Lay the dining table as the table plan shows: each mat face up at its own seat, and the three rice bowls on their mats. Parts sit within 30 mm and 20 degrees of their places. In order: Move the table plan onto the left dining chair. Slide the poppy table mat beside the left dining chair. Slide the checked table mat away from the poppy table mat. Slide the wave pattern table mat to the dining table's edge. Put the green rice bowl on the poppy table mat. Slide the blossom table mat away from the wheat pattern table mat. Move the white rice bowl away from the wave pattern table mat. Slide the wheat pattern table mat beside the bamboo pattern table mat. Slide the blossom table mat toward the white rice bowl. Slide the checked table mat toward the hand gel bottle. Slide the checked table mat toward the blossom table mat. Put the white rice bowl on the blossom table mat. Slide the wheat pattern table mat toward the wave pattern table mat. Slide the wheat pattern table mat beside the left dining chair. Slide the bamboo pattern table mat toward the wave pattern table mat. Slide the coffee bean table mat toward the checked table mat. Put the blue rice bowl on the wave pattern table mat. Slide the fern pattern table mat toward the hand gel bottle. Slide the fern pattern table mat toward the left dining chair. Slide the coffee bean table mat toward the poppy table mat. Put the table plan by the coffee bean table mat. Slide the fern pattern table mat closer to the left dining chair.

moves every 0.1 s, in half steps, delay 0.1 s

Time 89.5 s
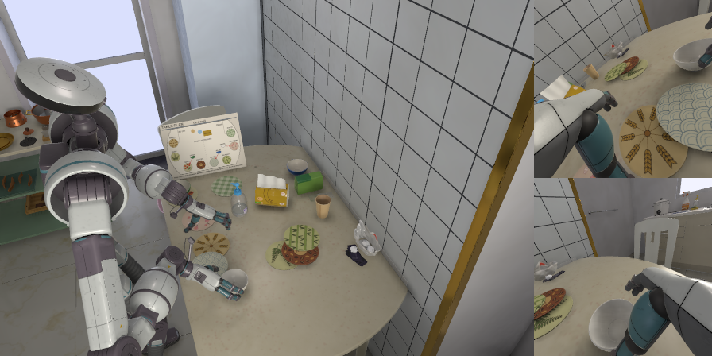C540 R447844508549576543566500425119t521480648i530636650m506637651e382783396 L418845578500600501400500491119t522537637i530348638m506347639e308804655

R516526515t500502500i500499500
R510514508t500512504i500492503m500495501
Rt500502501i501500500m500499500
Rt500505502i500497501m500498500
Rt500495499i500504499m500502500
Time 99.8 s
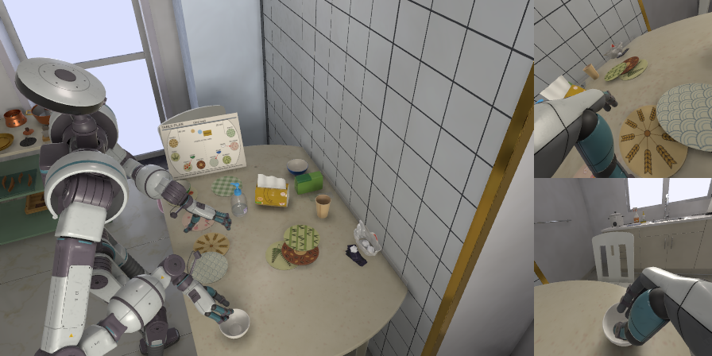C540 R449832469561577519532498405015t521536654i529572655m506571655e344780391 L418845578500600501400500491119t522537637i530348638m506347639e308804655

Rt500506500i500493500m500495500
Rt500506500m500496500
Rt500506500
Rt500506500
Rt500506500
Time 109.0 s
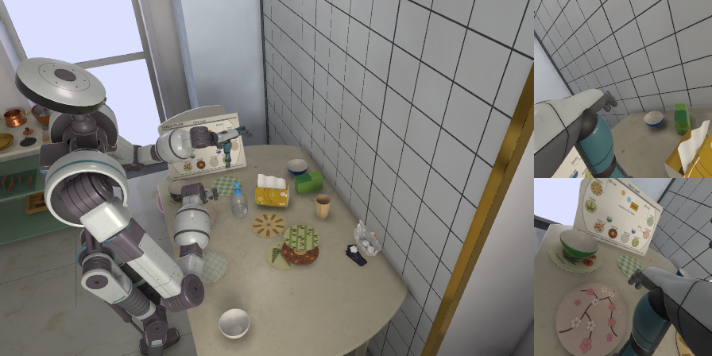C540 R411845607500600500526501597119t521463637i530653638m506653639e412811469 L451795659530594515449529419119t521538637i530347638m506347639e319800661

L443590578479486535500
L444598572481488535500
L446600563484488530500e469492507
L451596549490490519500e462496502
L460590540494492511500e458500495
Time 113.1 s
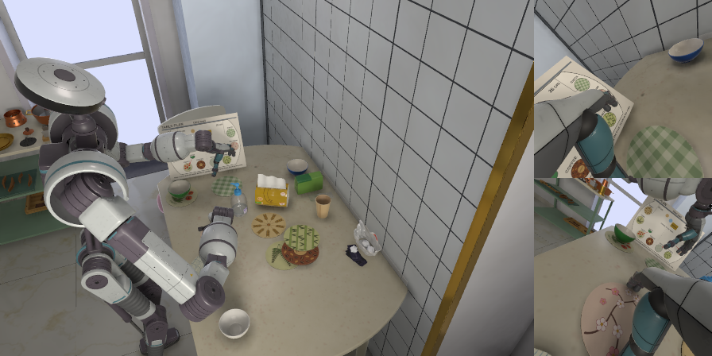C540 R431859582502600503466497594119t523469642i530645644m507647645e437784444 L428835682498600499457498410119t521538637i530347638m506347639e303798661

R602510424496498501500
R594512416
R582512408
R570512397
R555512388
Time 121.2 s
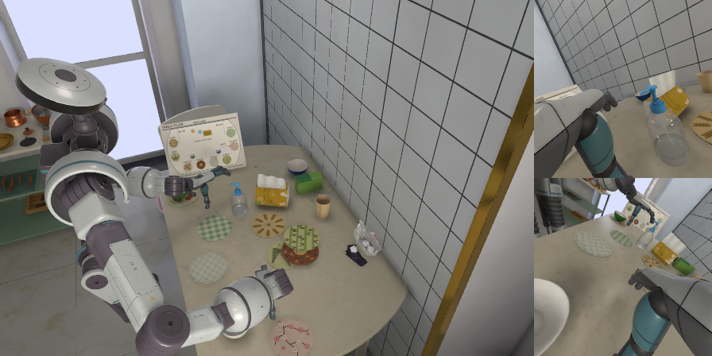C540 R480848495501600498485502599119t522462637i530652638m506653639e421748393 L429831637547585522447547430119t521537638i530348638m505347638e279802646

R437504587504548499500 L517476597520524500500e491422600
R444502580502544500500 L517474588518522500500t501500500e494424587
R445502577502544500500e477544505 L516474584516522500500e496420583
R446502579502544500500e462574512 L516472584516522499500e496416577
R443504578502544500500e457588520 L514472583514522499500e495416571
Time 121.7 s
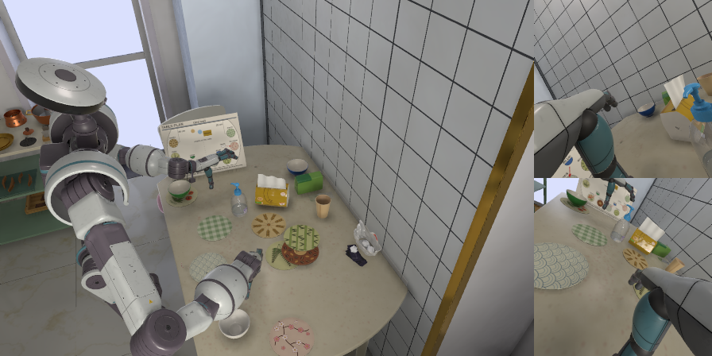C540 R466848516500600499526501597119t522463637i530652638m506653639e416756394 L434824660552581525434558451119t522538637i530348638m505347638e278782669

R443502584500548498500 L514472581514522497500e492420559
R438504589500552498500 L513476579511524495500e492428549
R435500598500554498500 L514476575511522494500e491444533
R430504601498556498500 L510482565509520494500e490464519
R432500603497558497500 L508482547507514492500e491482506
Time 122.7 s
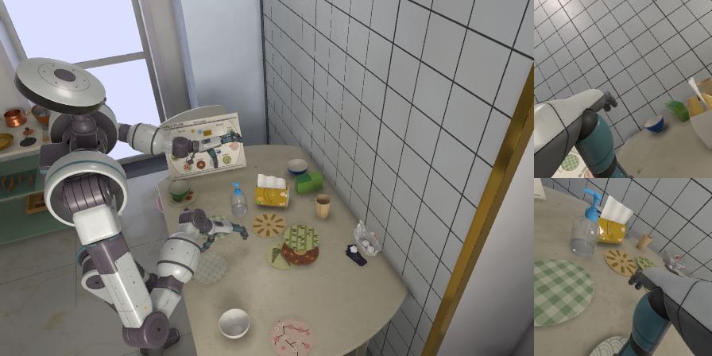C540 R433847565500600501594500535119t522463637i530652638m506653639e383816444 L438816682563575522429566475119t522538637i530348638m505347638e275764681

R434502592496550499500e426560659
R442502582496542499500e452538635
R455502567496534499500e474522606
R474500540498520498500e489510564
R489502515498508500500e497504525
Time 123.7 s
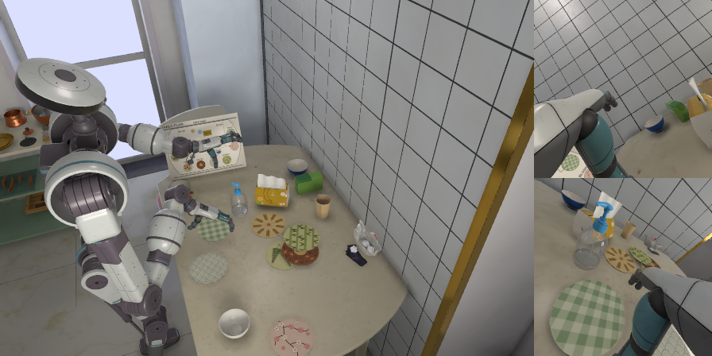C540 R421847583501600499600499500119t522463637i530652638m506653639e371826474 L438816682563575522430566475119t522538637i530348638m505347638e275765681

R498502500
hold
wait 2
R502518528502506500500t500504503i500497503m500497503
R506536554502512500500t500506504i500495504m500495504
R506548564502514500500t500503502i500498501m500499500
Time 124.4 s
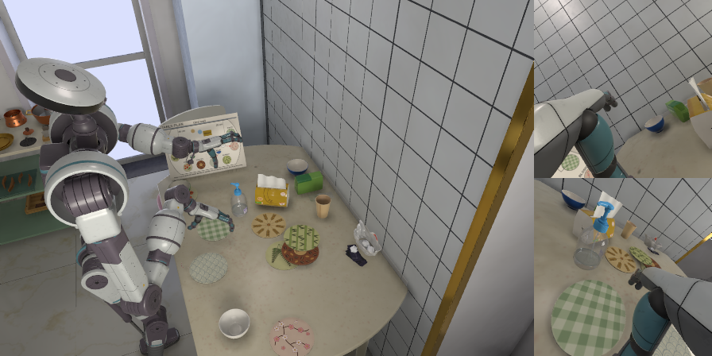C540 R421849587500600500600500498119t521465639i530651639m506651641e369826480 L438816682562575522430566475119t522538637i530348638m505347638e275765681

R504548554502512498500t500511506i500493503m500496501e492502549
R501546534t500499499i500499501m500499501
R501538514502504500500t500500501i500501500m500500501
R502524502t500503501i500497501m500498500
Rt501502502i500498501m501500501
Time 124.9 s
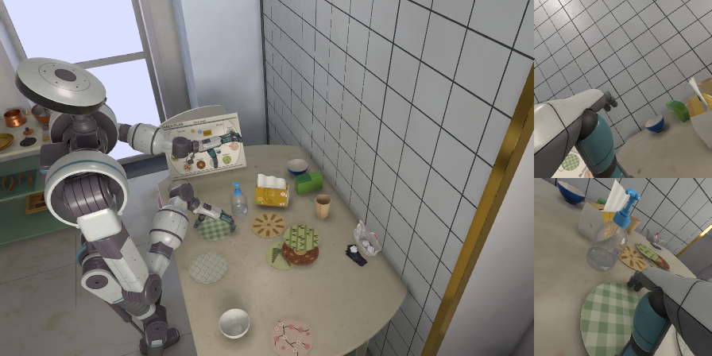C540 R422859597502600501599498490119t520468641i530648641m505648641e368826488 L438816682563575522430566475119t522538637i530348638m505347638e275765680

Rt501503501i500497502m500498502
hold
hold
R501514496500498502500
R503512493
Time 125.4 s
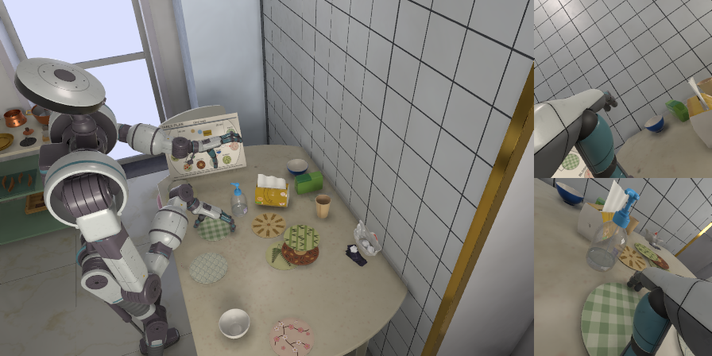C540 R422859597503600501599497490119t520468641i530647642m505648641e368826487 L438816682562575522430566475119t522538637i530348638m505347638e275765680

R505510493
R507510492498502502500m500498502
R513512485498508502500t499504502
R523512474498516502500
R538512459499524504500
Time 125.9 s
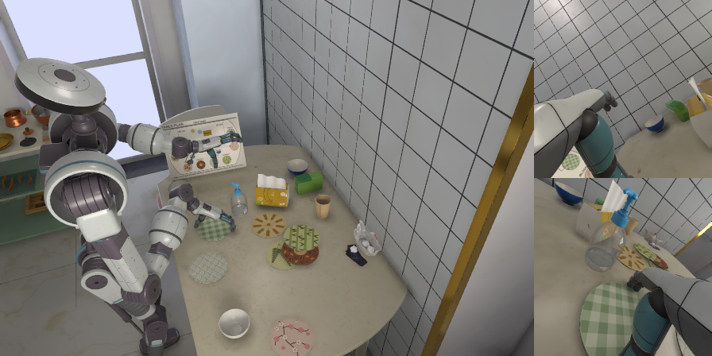C540 R423859595503600500599497487119t522468641i530646643m507647642e367826488 L438816682563575522430566475119t522538637i530348638m505347638e275765681

R550512448499532504500
R558512438499538504500
R561510433499542504500
R563510431499542504500
R563510431499542504500
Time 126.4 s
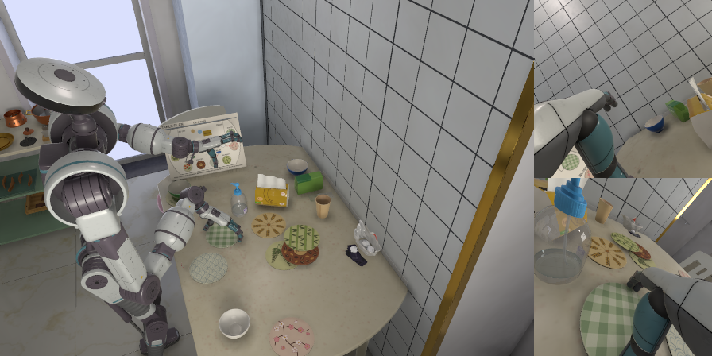C540 R437858582502600499591498459119t521468641i530646642m507647642e366827489 L438816682563575522430566475119t522538637i530348638m505347638e275765681

R566510428499542504500
R568510426501542504500
R570510415501534504500t501504502i501497501m497500501
R567510405501524504500
R559510393501514504500
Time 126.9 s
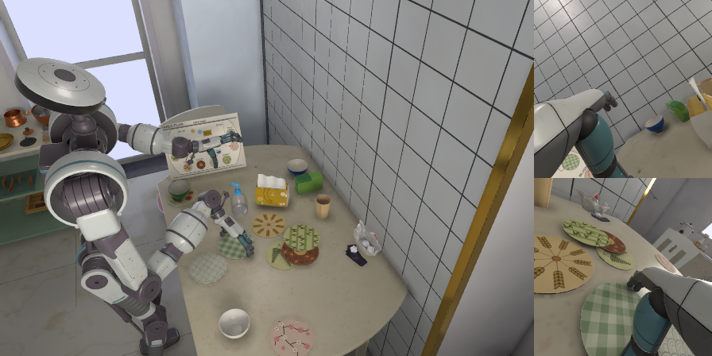C540 R453858564501600498573498432119t521468641i531646642m506646643e368826489 L438816682563575522430566475119t522538637i530348638m505347638e275765680

R547510385
R537510379503504503500
R533510378
R533510380502498502500
R540510383502490502500
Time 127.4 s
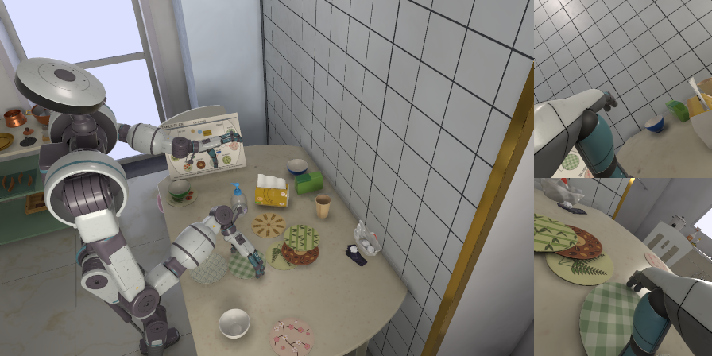C540 R464858537501600498570498429119t522469641i531646642m506646643e367826471 L438816682563575522430566475119t522538637i530348638m505347638e275765680

R557510393503480503500
R576510406503472503500t498504502i499497502m500501501
R592510425503470503500
R604510441503472503500
R610510449503478503500
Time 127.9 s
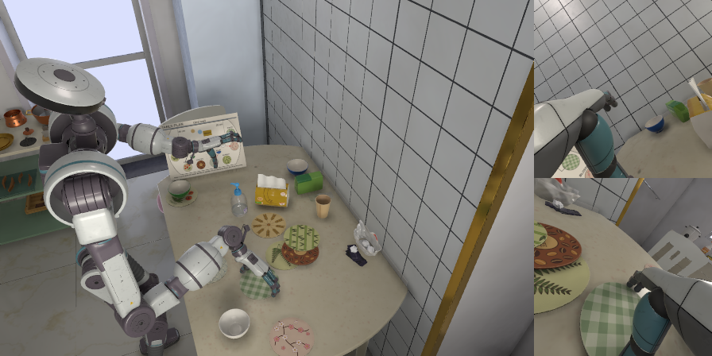C540 R481859514501600498583498444119t521469642i530646643m505646643e375821452 L437816682563575522430566475119t522538637i530348638m505347638e275765681

R612510449504486501500
R612510451
R610510451
R611510453503500503500
R611510453503502503500
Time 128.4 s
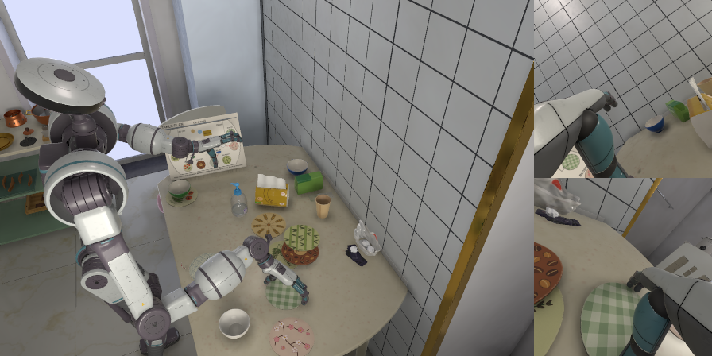C540 R509859503501600498587498451119t520469642i530646643m505646643e392816450 L437816682563575522430566475119t522538637i530348638m505347638e275765681

R613512455
R611512455
R611512455503502503500
R611512455
R611512455505502503500
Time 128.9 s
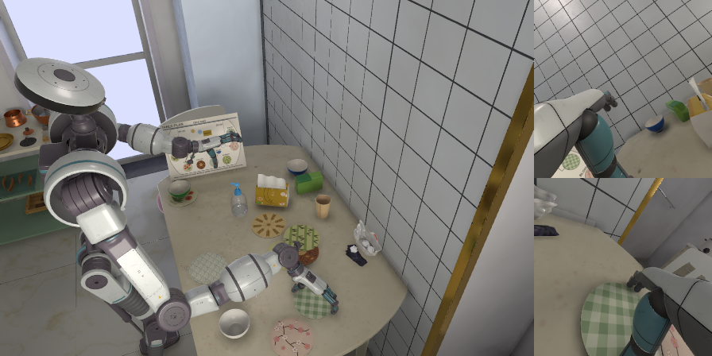C540 R537858492501600497586498449119t520469642i530646643m505646643e412809456 L437816682563575522430566475119t522538637i530348638m505347638e275765681

R609512454
R599512458
R588514462503502503500
R573514470t501504502i499496502m501500501
R556512475
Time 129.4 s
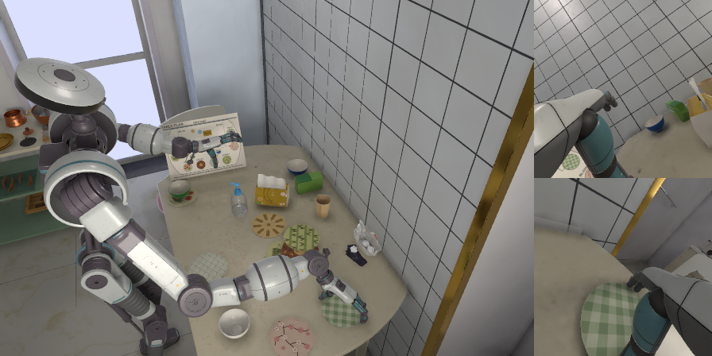C540 R562858483501600497585497447119t520469642i530646643m505646643e430798463 L437816682563575522430566475119t522538637i530348638m505347638e275765681

R533512485
hold
hold
hold
R499482496t500502501i500498501
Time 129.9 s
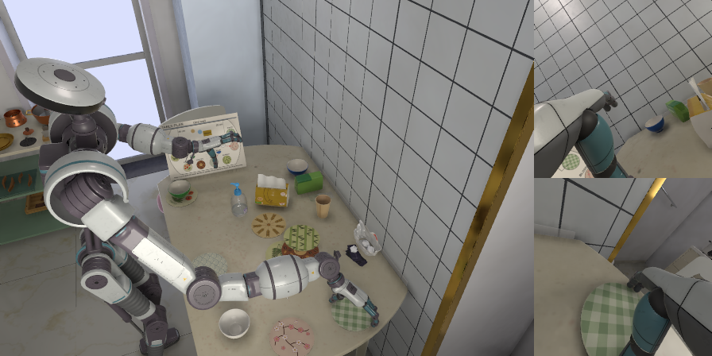C540 R568858481501600497585497447119t521469642i529646643m505646643e433796464 L437816682563575522430566475119t522538637i530348638m505347638e275765681

R490450492505498503500t499500500i500499500
R457430481510498500500t500498499i500501499m500500499
R414436472516496497500t500494497i500506496m500505496
R381458462519496494500t501494496i500507495m500507495e386546402
R375470460521496491500m500505497e373540399
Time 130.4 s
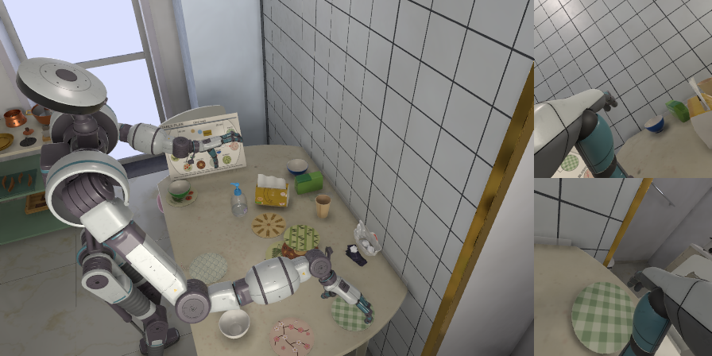C540 R553845476504600507586500449119t521465639i529649640m506651640e418803449 L438816682563575522430566475119t522538637i530348638m505347638e275765681

R372482458523494493500t500498498i500503498
R371486461523494493500
R369484461521494493500
R369484463521496493500
R369484461521496493500e354498434
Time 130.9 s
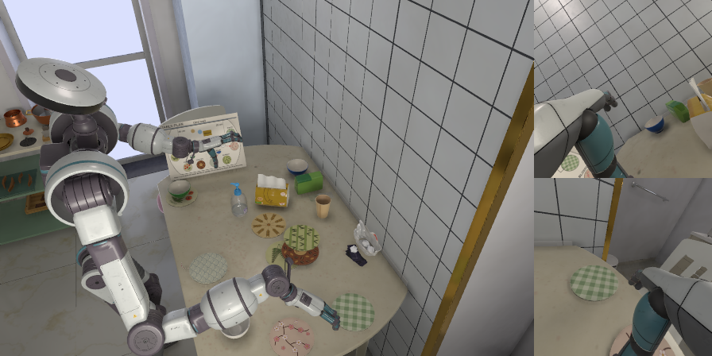C540 R521841467511596525588502453119t521463638i529652638m506652639e383809428 L438816682563575522430566475119t522538637i530348638m505347638e275764681

R369484461521494493500
R369484461521494491500
R369484461521494491500
R369486463521496491500
R369484463523496491500
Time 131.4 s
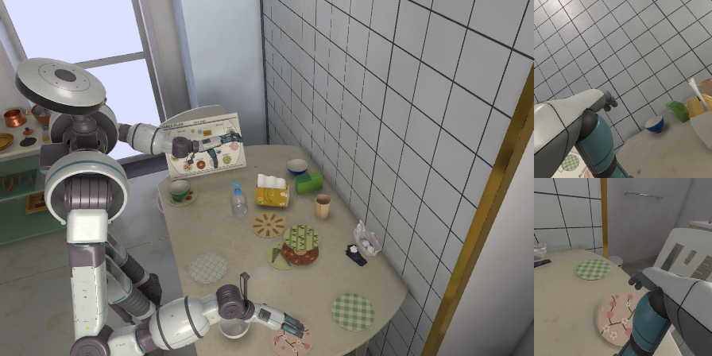C540 R488836458517589542590503457119t521463638i529652638m506652639e343805417 L438816682563575522430566475119t522538637i530348638m505347638e275764681

R369486463523494491500e342440471
R373484462520494489500e348426470
R382486466518496490500e361420475
R393488470517498492500e381420481
R412486474515498493500e406422482
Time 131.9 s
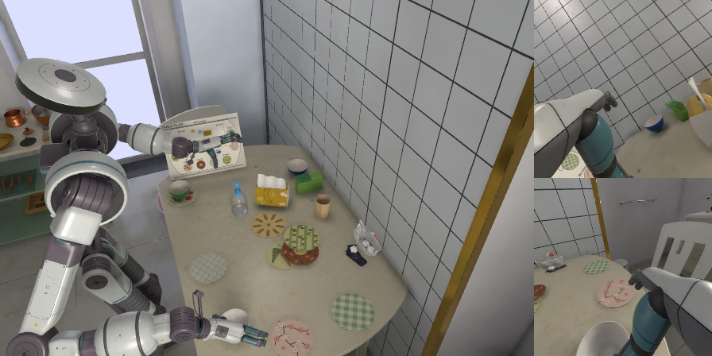C540 R458832450523579557592502461119t521463638i529652638m506652639e307788411 L438816682563575522430566475119t522538637i530348638m505347638e275765681

R430492478513498495500e430430480
R461496488e464456485
R483504496e489482494
Re500498498
hold
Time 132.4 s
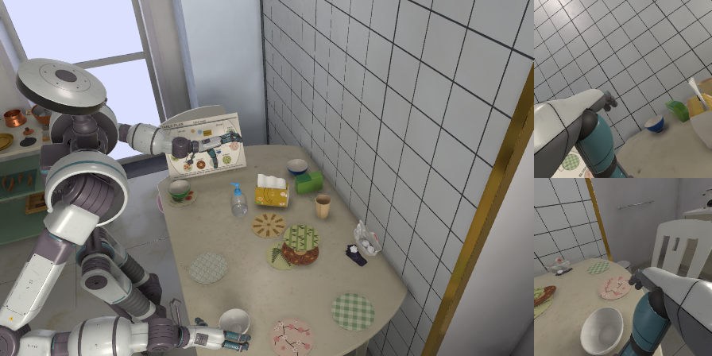C540 R448831447524575562592502462119t521463638i529652638m506652639e297778409 L438817682562575522429566474119t522538637i530348638m505347638e275765681

hold
hold
hold
hold
R500498500500498500500
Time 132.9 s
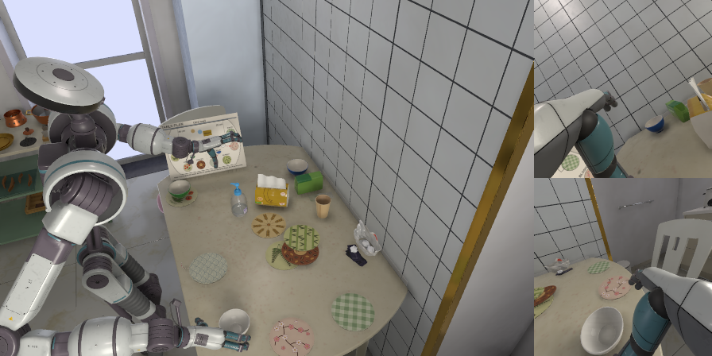C540 R448831447524575562592502462119t521463638i529652638m506652639e297778409 L438816682563575522430566475119t522538638i530348638m505347638e275765680

hold
hold
hold
R506516519t500504503i501496504m500497503
R512534538498502498500t500508505i501492506m500493506
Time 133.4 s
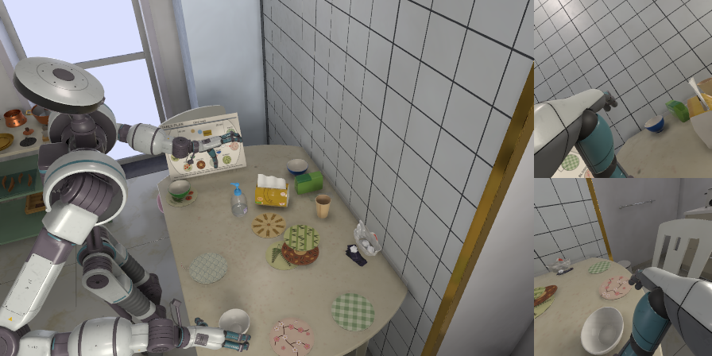C540 R448831448524575562593502462119t521464638i530652639m506652640e297779409 L438816682563575522430566475119t522538638i530348638m505347638e275765680

R519550551t500511507i500489508m500490508
R520554553498500498500t500509506i500489508m500489508
R518554547498500498500i500494504
R515548540t501503501i500494503m500495503
R513540530t500502501i500496502m500496502
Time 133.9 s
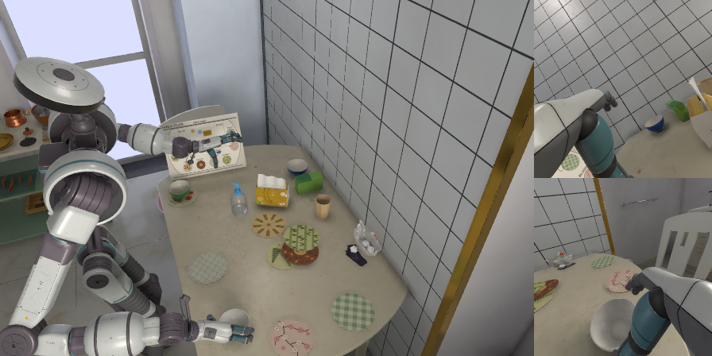C540 R453844460525576561592500462119t521476646i530638649m506638650e301792421 L438816682562575522430566475119t522538638i530348638m505347638e275765680

R509530525t500505503
R505516513t500501501
Rt500503501
Rt500503501i500498501
Rt500507502i500495501m500498500
Rt500501500i500499500m499500500
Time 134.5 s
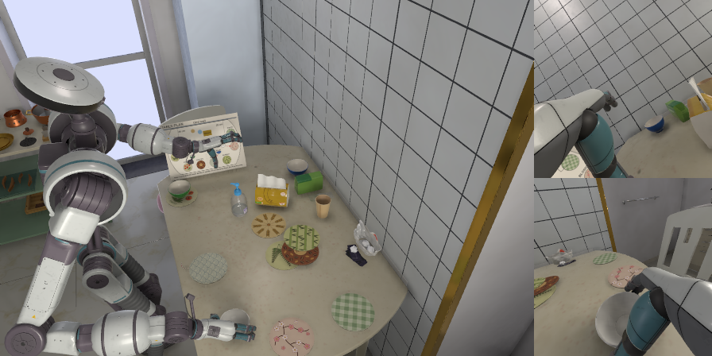C540 R454848464525576560592500462119t521482649i530634651m506635651e303796424 L438816682562575522430566475119t522538638i530348638m505347638e275765680

Rt500498500i500502500m500500501
R502502500
R502502498i500501500
hold
hold
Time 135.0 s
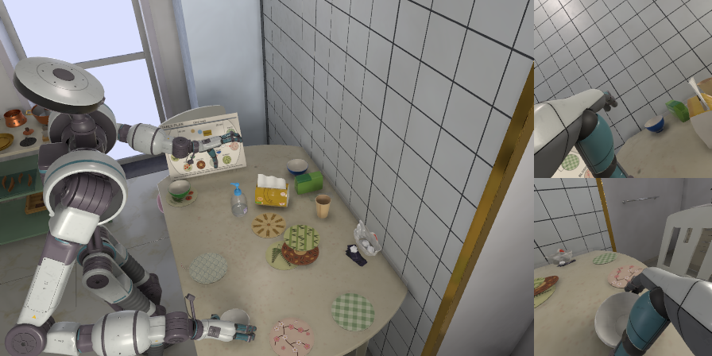C540 R455849463525576560592500462119t521481649i530635651m506635652e303795424 L438816682562575522430566475119t522538638i530348638m505347638e275765680

hold
Rt500505502i500495502m500496502
Rt500508503i500492503m500492502
Rt500511503i500490503m500490501
Rt500511502i500491502m500489501
Rt500507501i500497501m500494500
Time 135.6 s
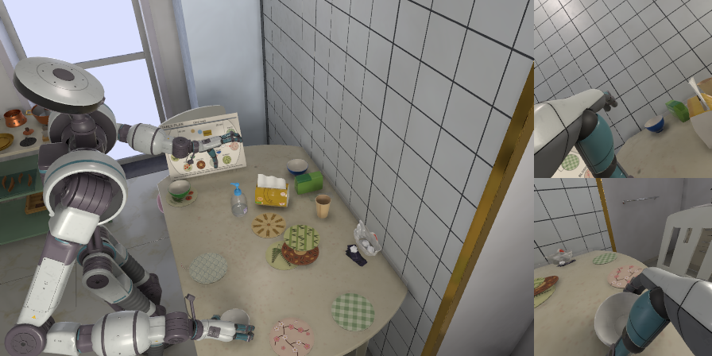C540 R455848463525576560592500462112t521492653i530625654m506624654e303795424 L438816682562575522430566475119t522538638i530348638m505347638e275765680

Rt500491497m500494500
Rt500494499i500496501m500499500
Rt500503501i500491502m500498501
Rt500514503i500488502m500496501
Rt500515503i500489502m500495501
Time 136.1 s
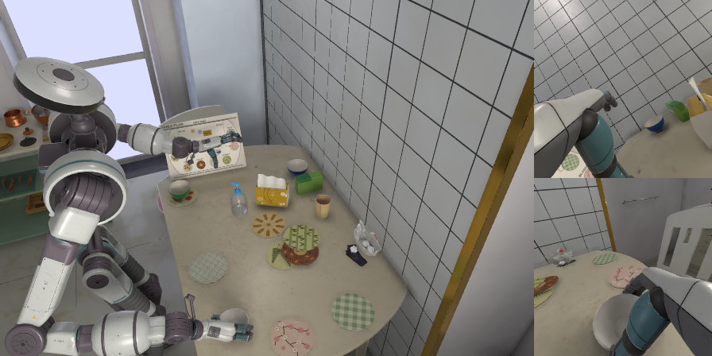C540 R455848463525576560592500462110t521490652i530620655m506619655e303795424 L438816682562575522430566475119t522538638i530348638m505347638e275765680

Rt500516503i500484500m500490499
Rt500518504i499483500
hold
Rt501520505i500489501m500493500
hold
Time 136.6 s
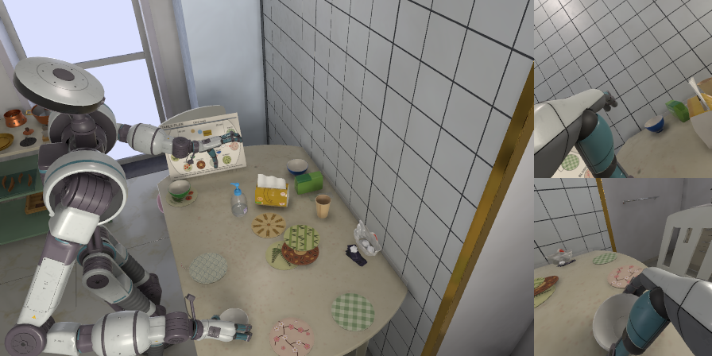C540 R455848463525576560592500462109t521487652i530616654m506617654e303795424 L438816682562575522430566475119t522538638i530348638m505347638e275765680

R500486500
R500462500
R516442499500504500500
R544436495500508500500
R576448490500514500500
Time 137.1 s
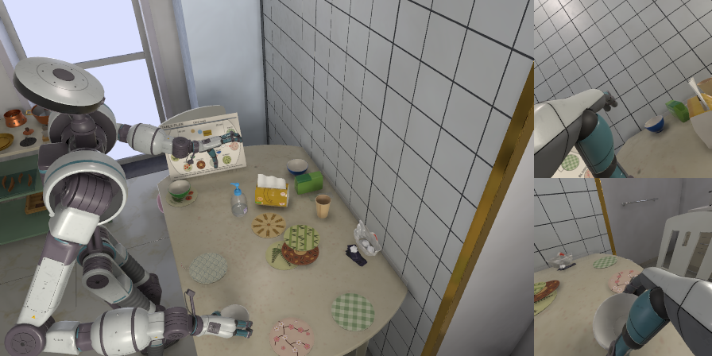C540 R458839463527576560591500459110t521487652i530617654m506617654e305797425 L438816682563575522430566475119t522538638i530348638m505347638e275765680

R595468485498518500500
R605486483498520500500
R607494483500520500500
R605498483500522500500
R605500483500522500500
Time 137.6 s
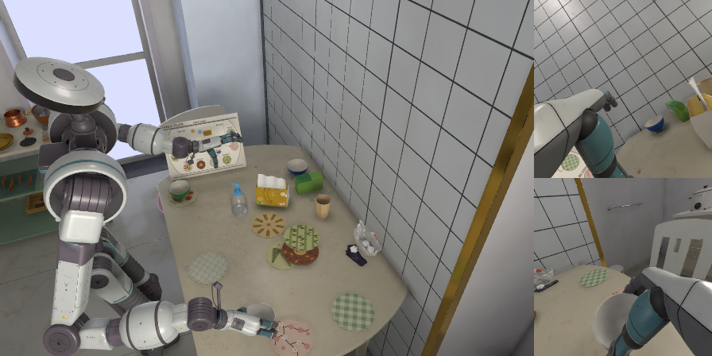C540 R485834458536576555583501445110t521487652i530617654m506617654e329812436 L438816682562575522430566475119t522538638i530348638m505347638e275765680

R603508486498520498500
R597522485498520498500
R575540488500516498500
R547552492500510500500
R521554495
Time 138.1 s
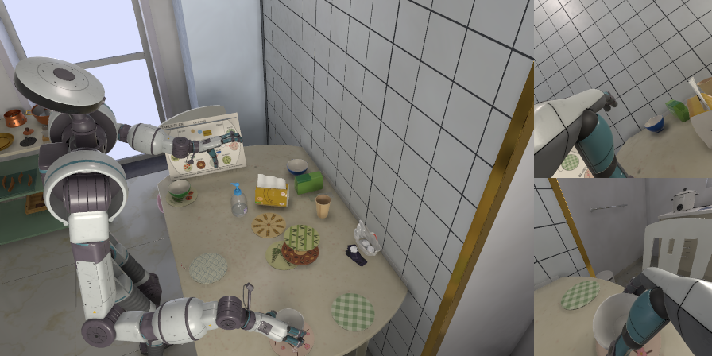C540 R507841455543576549575501433110t521487652i530617654m506618654e348820447 L438816682562575522429566475119t522538638i530348638m505347638e275765680

R506544499
R498530500500502498500
R498514500
R498506500
Rt499521504i499488501m501493500
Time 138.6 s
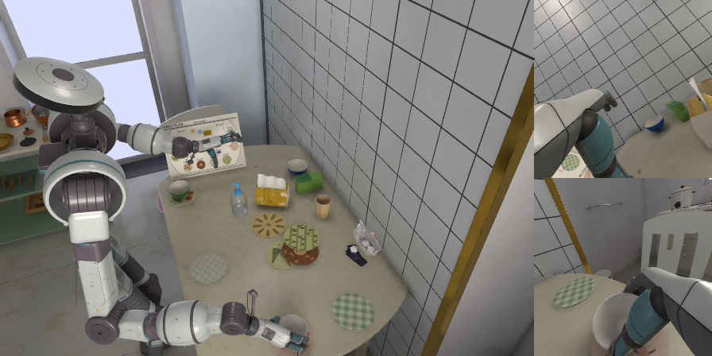C540 R508847455544575549574500433110t522487652i530617654m506617654e349821449 L438816682563575522430566475119t522538638i530348638m505347638e275765680

hold
Rt499510503i499494501m500496500
Rt500498499i501500500m499500500
R498502502i500501500
R498500502t500499499m500501500
Rt500499500
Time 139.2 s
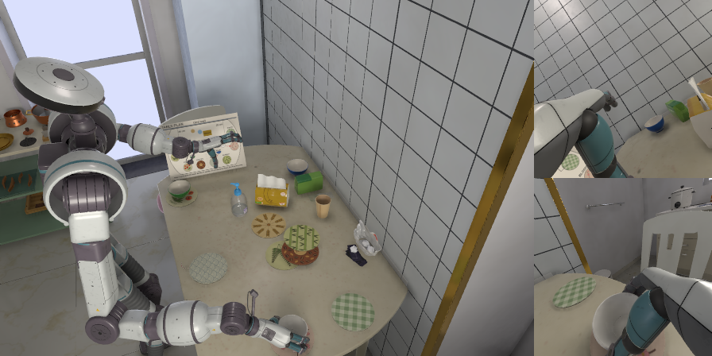C540 R508847455544575549574500433112t523486651i530619654m505618654e349821450 L438816682562575522429566475119t522538638i530348638m505347638e275765680

R500496500t500498500i500501500m500502500
R497482495t500496498i500505500m500505500
R489458488t499492496i500509500m500512500
R480430494493500497500t499492495i500515496m500515497
R473410510483500496500t499491494i500513494m500514495
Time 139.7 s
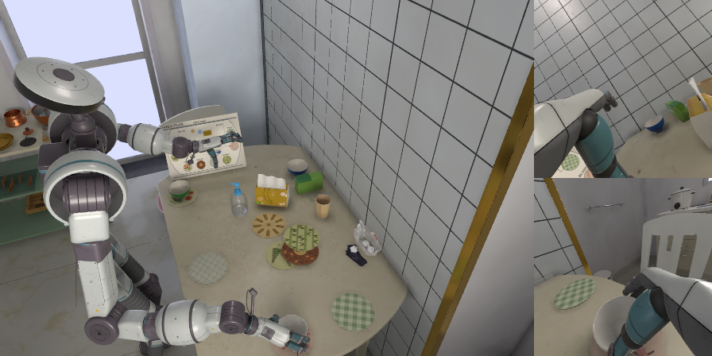C540 R506842453544575548574500432119t522478648i530628654m505628654e347820448 L438816682562575522430566475119t522538638i530348638m505347638e275765680

R474420549467498491500t501490493i500514492m501512493e481508516
R480458595452494486500t500490494i500512493m501511493e474510530
R485494628445492481500t499492495i500507494m500509494e470510531
R491500639448488479500t499496497i500508492e482498504
R489508637457482481500t500500499i500507493e498490470
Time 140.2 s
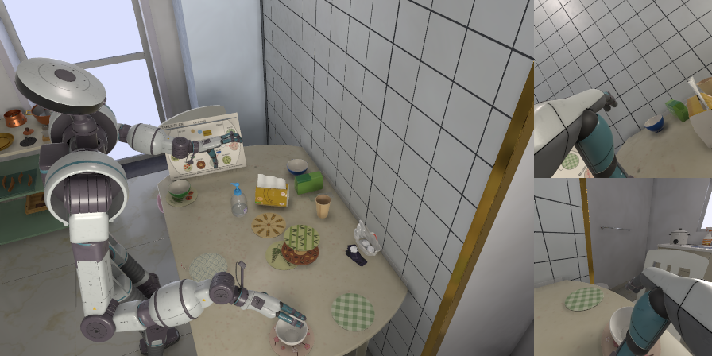C540 R501829472553582521574467441119t521465640i530641648m506646644e341822453 L438816682563575522430566475119t522538638i530348638m505347638e275764681

R491500635463476481500t500502501i500505496e504496483
R490498631470472484500t500503501e503502505
R490492631476468485500t500503501e508504510
R492488631481464488500t500502501e515504505
R491496629484462493500e524504499
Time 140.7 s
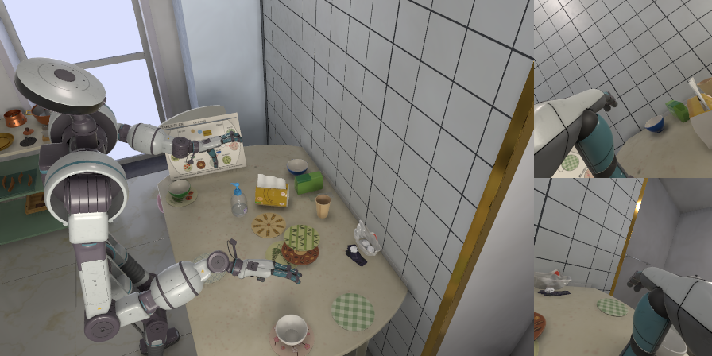C540 R498827505563577510576442471119t521469641i530647642m506648643e343822453 L438816682562575522430566475119t522538638i530348638m505347638e275765681

R495500626487460497500
R495506626488458503500
R495514626488456509500
R497518628487458515500e615484456
R499526627486458519500e636478466
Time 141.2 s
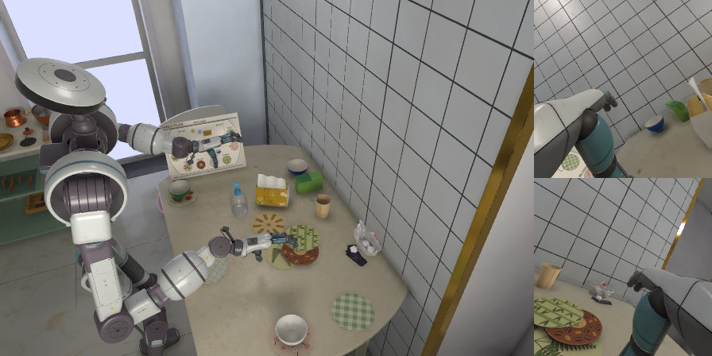C540 R496828539557579521580441507119t521469641i530647642m506648643e362821448 L438816682562575522430566475119t522538638i530348638m505347638e275765681

R499532625481458527500
R499536625477460534500
R501536625474460539500
R501538618473462543500
R500536604471468543500
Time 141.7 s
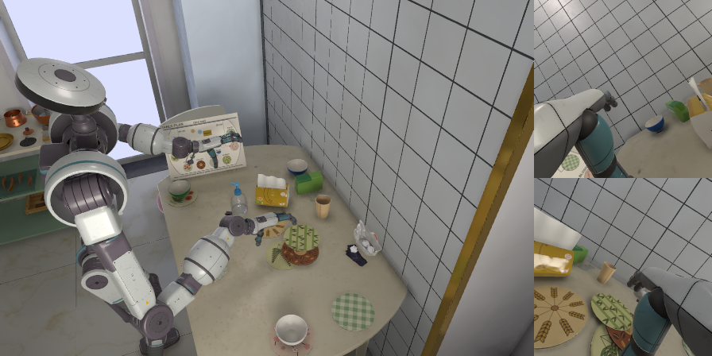C540 R494838571528594517583467545119t521469641i530647642m506648643e399814455 L438816682562575522430566475119t522538638i530348638m505347638e275765681

R499530590474472539500
R500524576478478531500
R500516549485484524500
R499506523
R501500504
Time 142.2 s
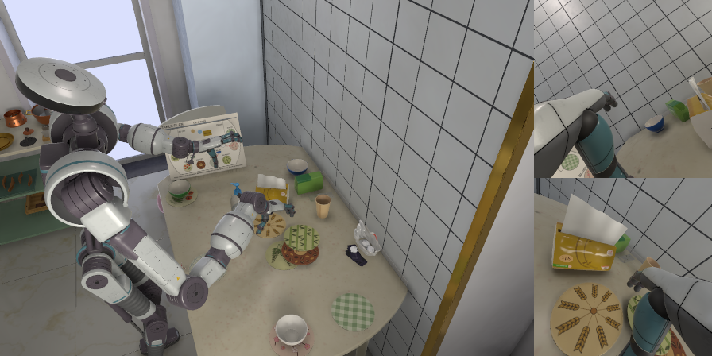C540 R493845589500600499577500564119t521469641i530647642m506648643e418809472 L438816682562575522429566475119t522538638i530348638m505347638e275765681

hold
hold
R486524519502506498500
R474546539502512498500
R467562544502512498500e465524536
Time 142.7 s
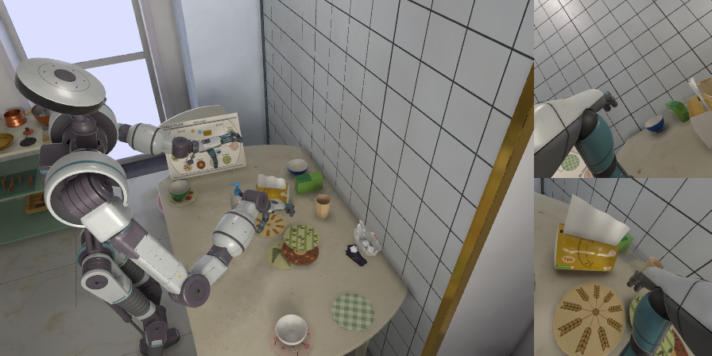C540 R491848591500600500579499562119t521469641i530647642m505648643e415811475 L438816682562575522430566475119t522538638i530348638m505347638e275765680

R475554536501510496500
R484550522
R492542510
R500522502
R498516498
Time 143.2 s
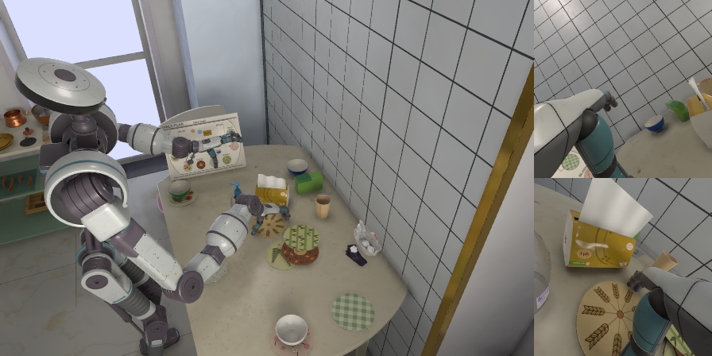C540 R487859598503600501582497557119t521468641i530647642m505647643e410814480 L438816682563575522430566475119t522538638i530348638m505347638e275764680

hold
hold
Ri500498501m501499501
R498512498i500499500m501500500
R495512497500500502500t501505503i500497502m500498501
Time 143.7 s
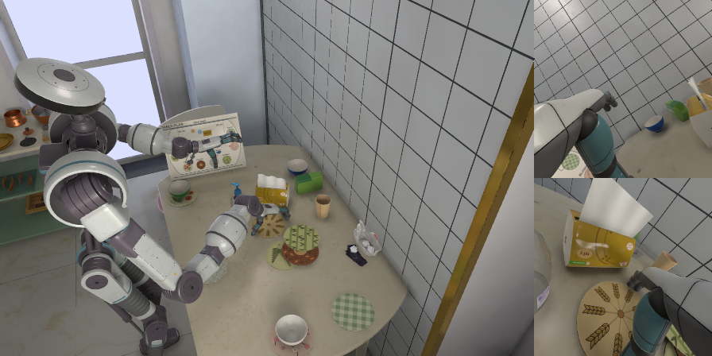C540 R487859598503600501582497557119t521468641i530647642m505648642e410814480 L437816682562575522429566475119t522538638i530348638m505347638e275765680

R495510497
R492510493
R483512487498506500500t501504502i500496502
R469512478498514500500
R447514464498522500500
